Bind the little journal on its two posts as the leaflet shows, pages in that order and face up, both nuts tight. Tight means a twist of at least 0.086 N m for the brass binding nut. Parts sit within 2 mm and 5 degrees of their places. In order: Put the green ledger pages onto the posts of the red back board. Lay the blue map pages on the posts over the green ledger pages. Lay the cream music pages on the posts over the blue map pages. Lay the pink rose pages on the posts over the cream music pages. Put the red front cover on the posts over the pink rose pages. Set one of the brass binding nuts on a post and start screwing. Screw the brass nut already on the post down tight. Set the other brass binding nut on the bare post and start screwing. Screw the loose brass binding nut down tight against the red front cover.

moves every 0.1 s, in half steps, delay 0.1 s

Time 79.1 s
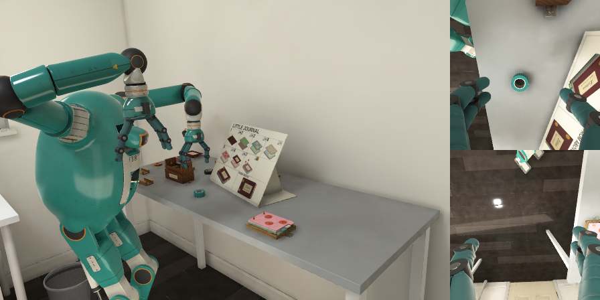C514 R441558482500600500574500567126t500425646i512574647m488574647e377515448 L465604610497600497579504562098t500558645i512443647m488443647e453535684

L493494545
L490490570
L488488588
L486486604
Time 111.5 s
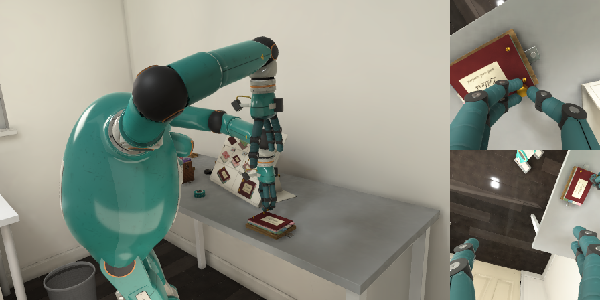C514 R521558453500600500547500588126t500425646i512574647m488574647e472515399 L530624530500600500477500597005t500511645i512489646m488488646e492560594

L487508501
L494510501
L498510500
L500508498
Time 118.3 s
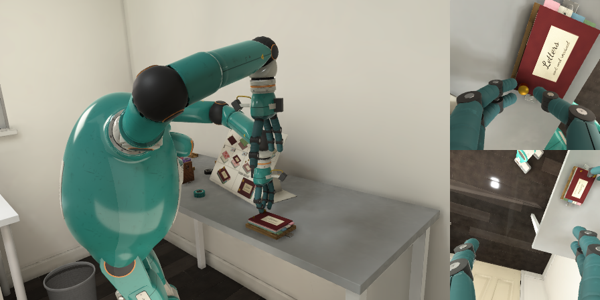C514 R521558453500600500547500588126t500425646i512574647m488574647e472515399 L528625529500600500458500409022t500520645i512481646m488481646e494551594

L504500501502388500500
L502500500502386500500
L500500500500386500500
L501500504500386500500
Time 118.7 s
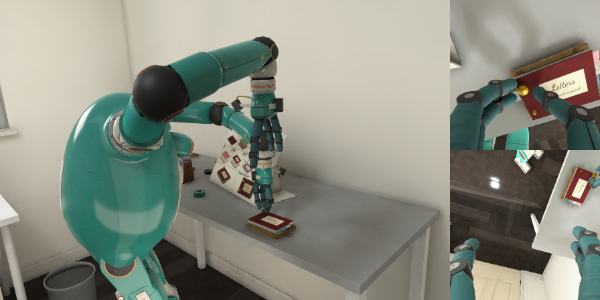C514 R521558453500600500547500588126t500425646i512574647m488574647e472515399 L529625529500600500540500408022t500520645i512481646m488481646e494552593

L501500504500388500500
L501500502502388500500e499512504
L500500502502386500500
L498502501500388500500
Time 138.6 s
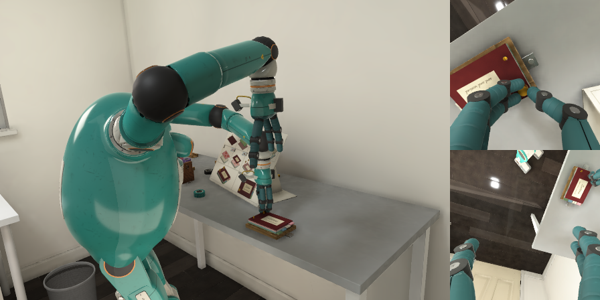C514 R521558453500600500547500588126t500425646i512574647m488574647e472515399 L528626530499600500481500598004t500511644i512492646m488488646e493555595

Lt500489494i500508496m500512494
Li500509496m500513494
L500504500500508500500t500488494
L501506502500546500500t500487493i500510495m500514493
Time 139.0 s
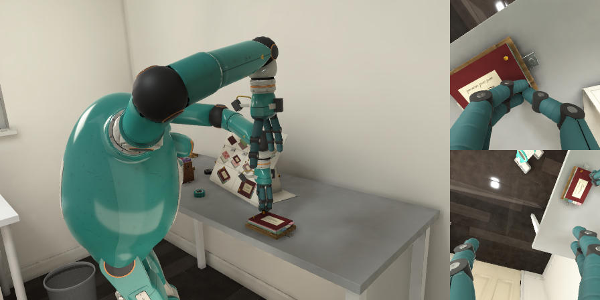C514 R521558453500600500547500588126t500425646i512574647m488574647e472515399 L528625530500600500481500598000t500505642i512496644m488491646e493554595

L501506502500588500500
L503508503500610500500t500486492i500511495m500515493
L503510503500614500500
L504510501500616500500
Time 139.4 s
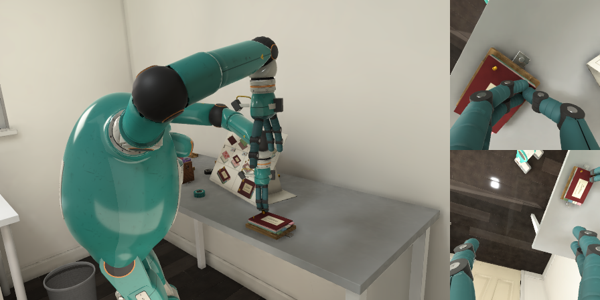C514 R521558453500600500547500588126t500425646i512574647m488574647e472515399 L528625530500600500533500594000t500505642i512497644m488491646e493554595

L504510501500614500500
L504510501500612500500
L504510499500614500500
L504510499500614500500
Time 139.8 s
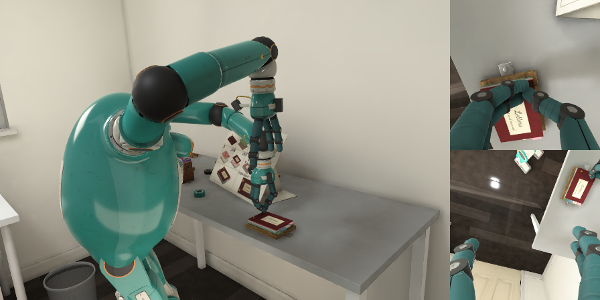C514 R521558453500600500547500588126t500425646i512574647m488574647e473515399 L529626530500600500593500537000t500505642i512497644m488491646e494552595

L502510499500616500500
L502510499500614500500
L502510499500614500500
L500510498500614500500
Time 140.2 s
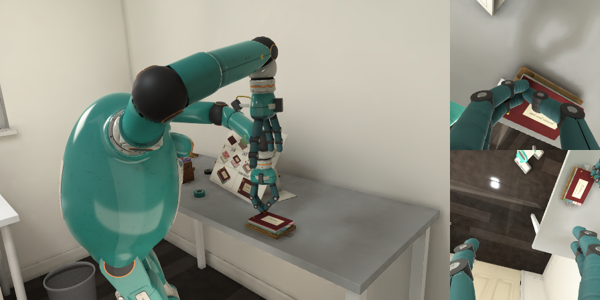C514 R521558453500600500547500588126t500425646i512574647m488574647e473515399 L529626530500600500590500456000t500505642i512497644m488491646e494552594

L500508498500614500500
L500508498500616500500
L500508500500616502500
L500508500498616501500
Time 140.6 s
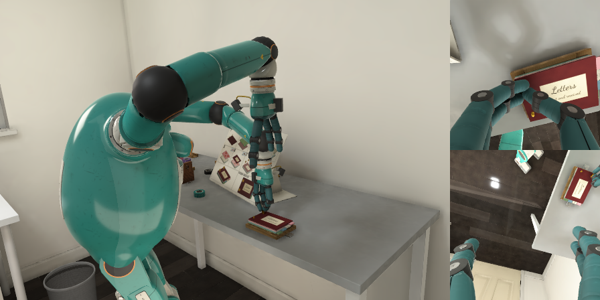C514 R521558453500600500547500588126t500425646i512574647m488574647e473515399 L529626529500600500527500404000t500505642i512498644m488491646e494551593

L498508500498616500500
L498508500498614500500
L498508501500612500500
L498508501500612500500
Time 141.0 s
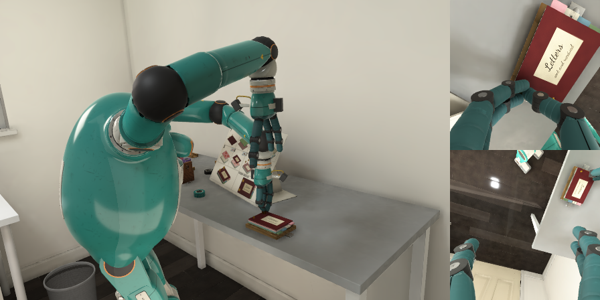C514 R521558453500600500547500588126t500425646i512574647m488574647e472515399 L528626529499600500445499416000t500505642i512498644m488491646e494550593

L500508502500616500500
L499508504500616500500
L499508504498614501500
L499508504500614502500
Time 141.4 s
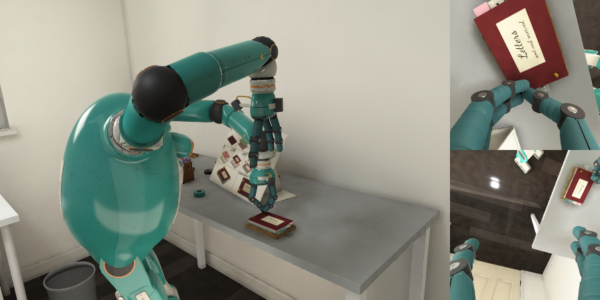C514 R521558453500600500547500588126t500425646i512574647m488574647e472515399 L528626529500600500401500485000t500505642i512498644m488491646e494550594

L499508504500614500500
L501508504500614500500
L501508504500606502500
L501508504500568502500
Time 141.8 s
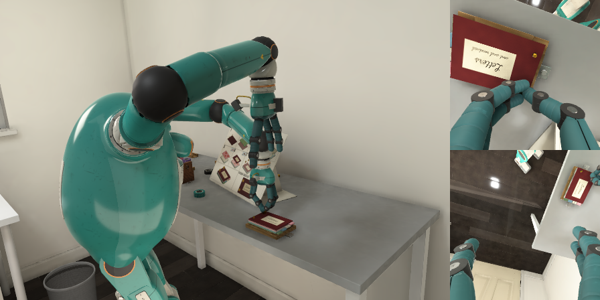C514 R521558453500600500547500588126t500425646i512574647m488574647e472515399 L528626530500600500423500564000t500505642i512498644m488491646e494549594

hold
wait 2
L500504502t500488493i500508495m500514493
L500502502t500498498i500498499m500504497
L500500502t500510502i500487502m500494500
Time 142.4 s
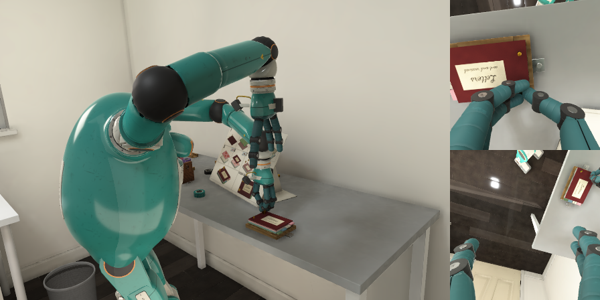C514 R521558453500600500547500588126t500425646i512574647m488574647e472515399 L528626530499600500445500583000t500505642i512498644m488491646e494549594

Lt500515504i500483503m500490501
L501498502t500515504i500482504m500489502
L500498500500494500500i500490502m500493501
L500500498500452500500t500503500i500497500
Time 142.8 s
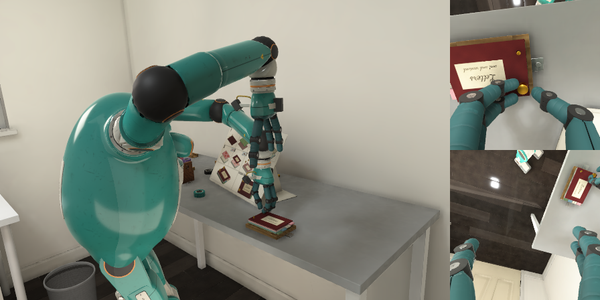C514 R521558453500600500547500588126t500425646i512574647m488574647e472515399 L528625530499600500444500583020t500519645i512481647m488482646e494549594

L499502498500408500500m500500501
L499502498500386500500i500501500m500501500
L499500496502382500500m500501500
L501500496502382500500
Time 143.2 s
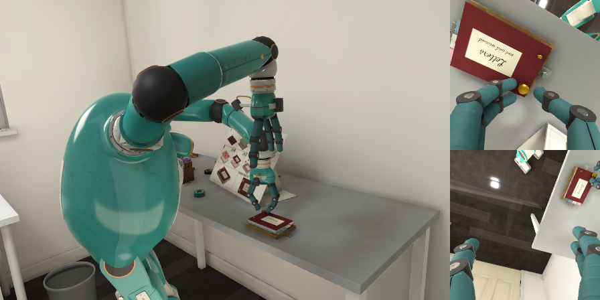C514 R521558453500600500547500588126t500425646i512574647m488574647e472515399 L528625530500600499405500531023t500520645i512480647m488481647e494549594

L501502496500382500500
L502502499500382500500
L502500499502382500500
L502500499502382500500
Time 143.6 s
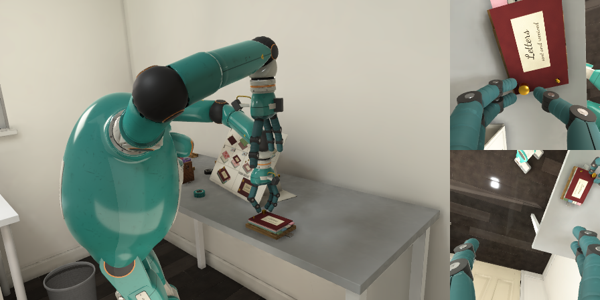C514 R521558453500600500547500588126t500425646i512574647m488574647e472515399 L528625529499600500416499446022t500520645i512481647m488481647e494550594

L502500499500382498500
L502500500500382498500
L502500500502384500500
L503502503502382500500
